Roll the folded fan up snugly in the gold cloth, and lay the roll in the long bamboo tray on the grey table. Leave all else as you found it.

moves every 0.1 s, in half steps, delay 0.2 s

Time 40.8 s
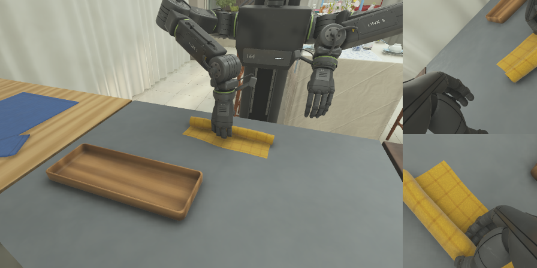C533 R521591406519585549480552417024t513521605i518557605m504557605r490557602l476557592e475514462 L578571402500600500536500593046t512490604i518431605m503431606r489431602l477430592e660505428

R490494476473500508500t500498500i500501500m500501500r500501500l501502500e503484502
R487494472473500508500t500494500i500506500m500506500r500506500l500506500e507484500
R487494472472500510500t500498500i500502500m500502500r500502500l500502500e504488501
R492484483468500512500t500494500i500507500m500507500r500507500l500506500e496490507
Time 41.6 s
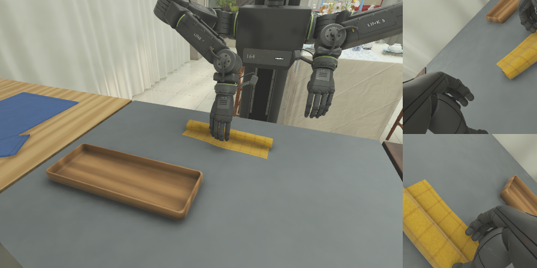C533 R518588399507598517476518405044t512511604i518568605m503568605r490568603l477570592e474508464 L578571402500600500536500593046t512490604i518431605m503431606r489431602l477430592e660505428

R511496527485500504500
hold
hold
hold
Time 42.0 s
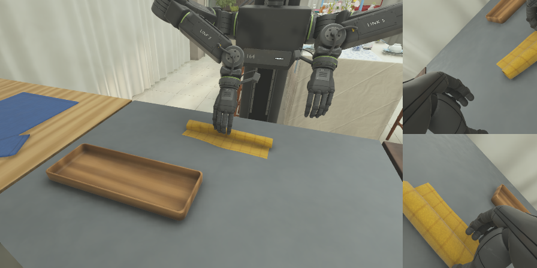C533 R520587404501600503475504403046t512510604i518568605m503569605r490569602l477571592e472507467 L578571402500600500536500593046t512490604i518431605m503431606r489431602l477430592e660505428

hold
R503516507496500502500t500503500i500499500r500497500l500497500
R503530509493500503500t501507500i500497500m500498500r500494500l500494500
R503534509t500503500i500498500r500498500l500499500
R501526506t500507500i500493500m500493500r500494500l500496500
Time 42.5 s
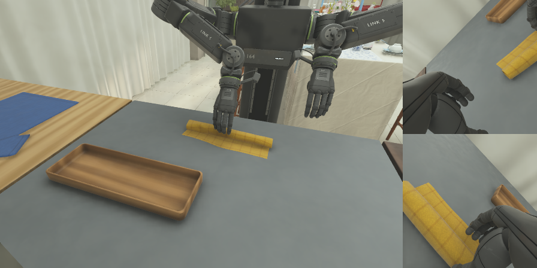C533 R520587404501600503475503403046t512510604i518568605m503569605r490569603l477570592e472507467 L578571402500600500536500593046t512490604i518431605m503431606r489431602l477430592e660505428

R499514504501500498500t500510500i500489500m500488500r500490500l500492500
R501506503508500496500t500511500i500488500m500488500r500487500l500490500
R499500504520500492500t500505500i500496500m500494500r500495500l500494500
R499496504532500488500t500506499i500495499r500495499l500493500e509488497
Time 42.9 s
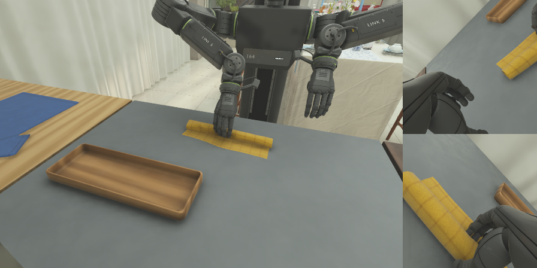C533 R520592405500600501475501403031t513518605i518562606m503562605r490561603l477564592e472510466 L578571402500600500536500593046t512490604i518431605m503431606r489431602l477430592e660505428

R499496504541500486500t501513497i500491498m500498499r500496499l500494500
R501496503543500483500t501517495i500489497m500496498
R502496501544500481500r500496500
R501498503545500480500m500496499l500498500
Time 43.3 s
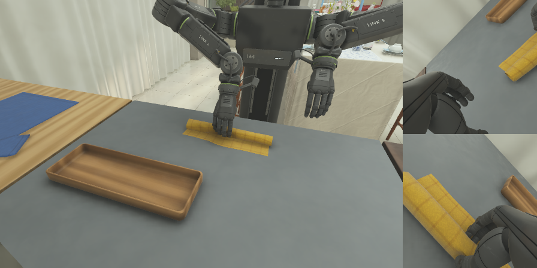C533 R520592406505599515475516404022t513522605i518557606m503556605r489554602l477554592e472509465 L578571402500600500536500593046t512490604i518431605m503431606r489431602l477430592e660506428

R501498503547500481500
R502500504546500483500
R502500504546498483500
R501502506543498483500e521536476
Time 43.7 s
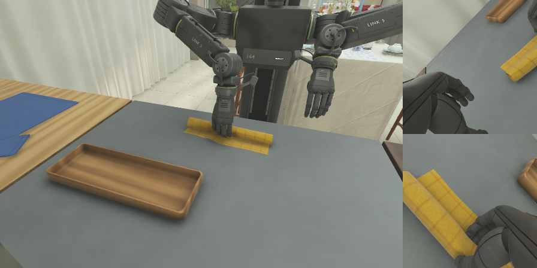C533 R521591407515591539478541412022t513521605i518557606m503555605r489553603l476552592e473512464 L578571402500600500536500593046t512490604i518431605m503431606r489431602l477430592e660505428

R501500506522500489500t501514496i499492498m500498499r500498499l500502500
R502498504498500499500t500505499i500498500m500501500r500502499l500506500
R500494500477500509500t500500499i500501499m500503500r500505499l500507500
R498492496467500514500t500499500i500501500r501505499l500507500
